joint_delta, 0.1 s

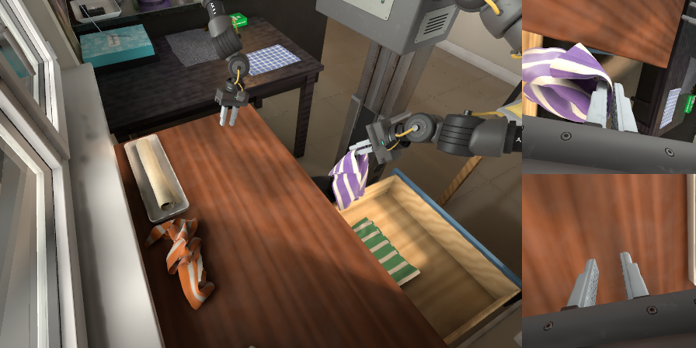R joints 73 33 -124 108 -32 -43 59, 466 -202 912, 38 12 -92, 93 -3 38, 29. L joints -4 69 -55 139 -17 -28 103, 235 209 996, 26 -62 -74, -8 -77 63, 7. Torso joints 939. Camera 783 602 1606, -32 -57 -76, -86 51 -1

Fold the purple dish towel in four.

R500500500500500500500501 L504494509513505472456497
